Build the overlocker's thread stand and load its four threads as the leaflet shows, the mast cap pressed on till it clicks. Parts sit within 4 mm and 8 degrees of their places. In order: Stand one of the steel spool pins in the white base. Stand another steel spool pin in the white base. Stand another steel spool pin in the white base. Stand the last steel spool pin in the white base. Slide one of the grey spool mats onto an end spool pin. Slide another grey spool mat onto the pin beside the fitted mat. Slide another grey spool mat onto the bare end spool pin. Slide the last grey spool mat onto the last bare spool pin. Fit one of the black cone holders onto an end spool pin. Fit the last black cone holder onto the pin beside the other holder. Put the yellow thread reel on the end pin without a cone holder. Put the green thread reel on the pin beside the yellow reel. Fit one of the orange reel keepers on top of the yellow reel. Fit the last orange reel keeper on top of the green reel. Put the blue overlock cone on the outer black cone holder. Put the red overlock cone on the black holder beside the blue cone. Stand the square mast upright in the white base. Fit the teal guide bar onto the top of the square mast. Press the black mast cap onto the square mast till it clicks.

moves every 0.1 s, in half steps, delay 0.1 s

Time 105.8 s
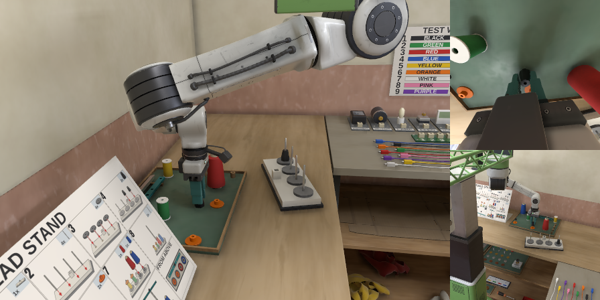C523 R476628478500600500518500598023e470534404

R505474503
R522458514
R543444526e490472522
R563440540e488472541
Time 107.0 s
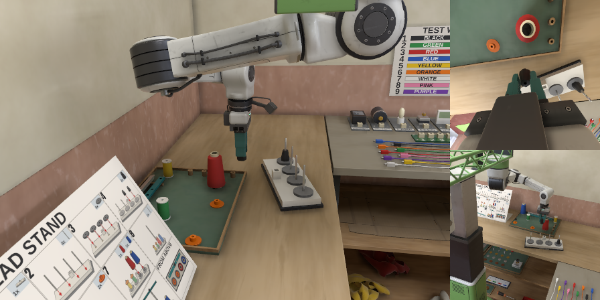C523 R512599500500600500518500598023e468524435

R590452539
R589454532
R585458526
R577468520e527490570
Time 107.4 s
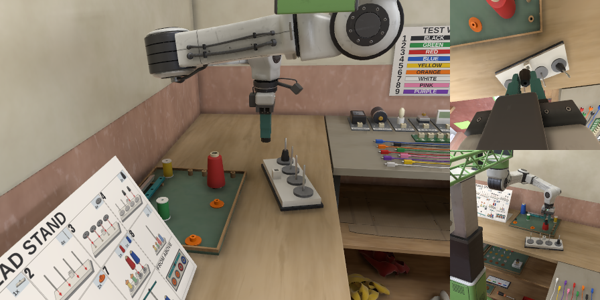C523 R530590508500600499518501598023e473522452

R569478518e526488563
R552494515
R539506511
R522512506
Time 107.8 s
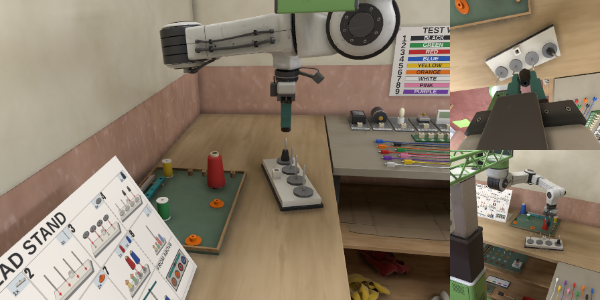C523 R543587511500600499518501598023e478521463

R510512502
R502508501
hold
hold
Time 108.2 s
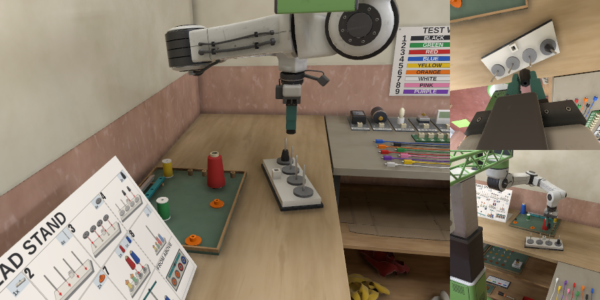C523 R545589512500600500518500598023e478523464

R501500498
hold
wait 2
R505508509
R512520517
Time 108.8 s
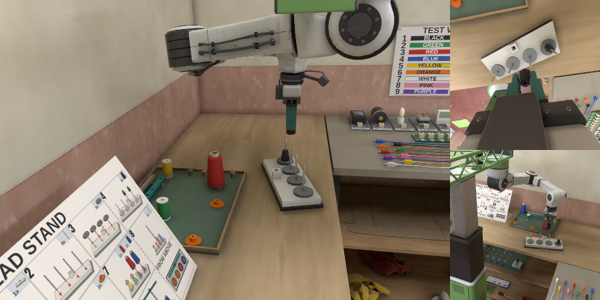C523 R545589512500600500518500598023e479523464

R514538517
R509550513
R506546507e508522506
R501534503502500501500
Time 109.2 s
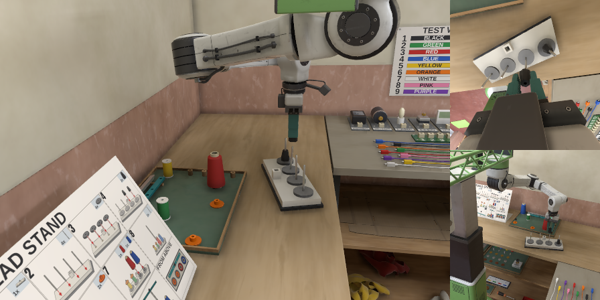C523 R548598515500600499518501598023e481528467

R500528500
R500530500
R499546502
R497562503e508532497
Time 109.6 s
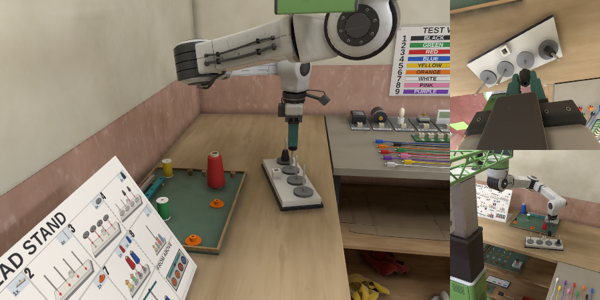C523 R547604515500600500518500598023e482531467

R497570503e509534495
R497562503e509532495
R499546502e506524496
R498530499
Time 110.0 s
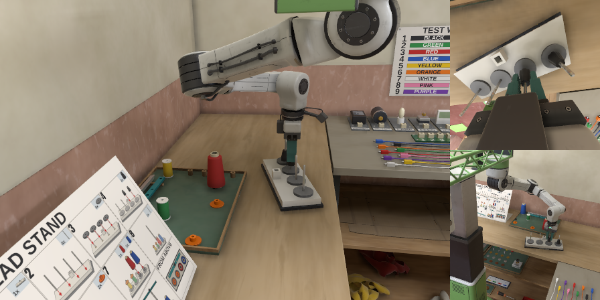C523 R547618516500600500518500598023e484538466

R500512500
hold
hold
R500500500500500500522
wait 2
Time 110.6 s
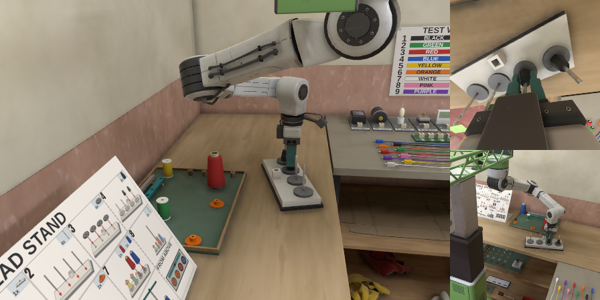C523 R547620516500600500518500598023e484540466

hold
hold
hold
R500496500
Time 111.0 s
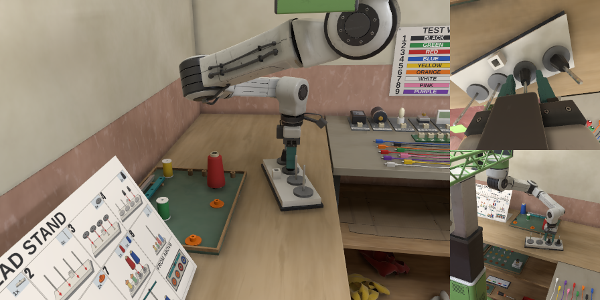C523 R547620516500600500518500598045e484540466

R500486500
R493474501499500502500
R467464505500500504500
R437458508501500507500e472458479
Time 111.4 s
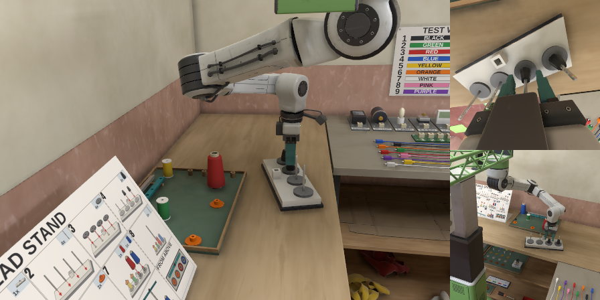C523 R544616516498600500518500598045e483537465

R412460510501500507500e465452466
R399466513502500505500e465458457
R392472514500500504500e468466455
R390476515500500504500e474472457
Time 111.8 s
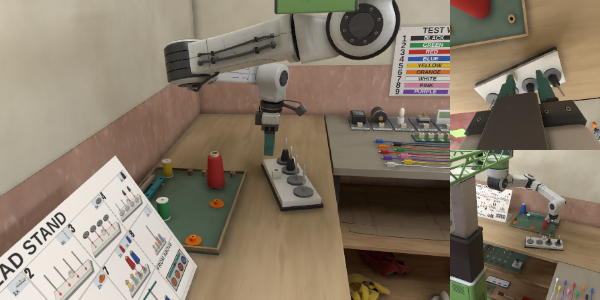C523 R524608519494600501518500598045e476528457

R390478513500500504500e475470458
R389480513502500505500
R390480513502500505500
R390482513501500507500e488478474
